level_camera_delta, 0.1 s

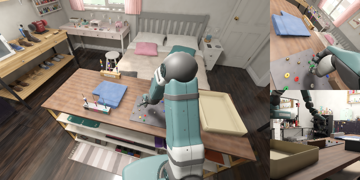R 76 731 554, 0 100 0, -13 0 99, 5, tips 16 34 124, 24 55 125, 6 54 126. Base. Head -8 47. Camera 1677, 0 72 70, 100 0 0

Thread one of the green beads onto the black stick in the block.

R448482507500489500495t499512496i499495498m499493497 B500500500
